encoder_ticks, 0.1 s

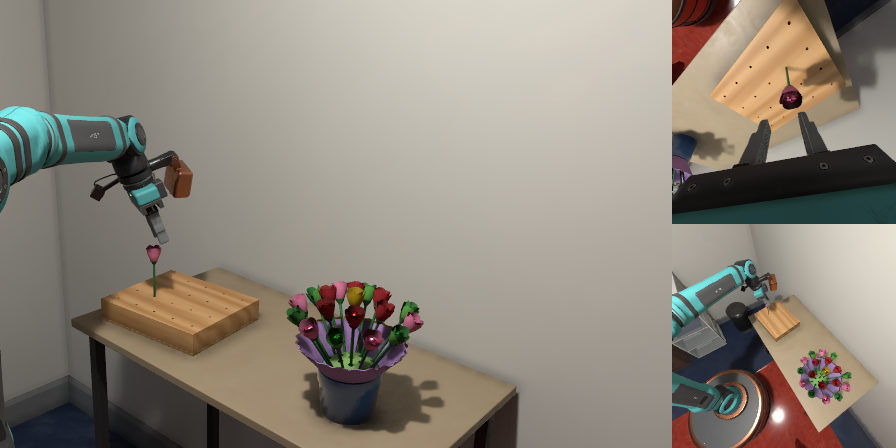R joints -16 -2 103 -18 70 61, 671 107 202, 24 -23 -94, 64 77 -2, 39. Base. Camera -539 -761 735, 88 34 -32, 38 -92 6
1868,2030,3215,1846,2841,2736,39,0,0,2048

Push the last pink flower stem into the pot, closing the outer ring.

1846,2032,3215,1845,2831,2762,39,0,0,2048
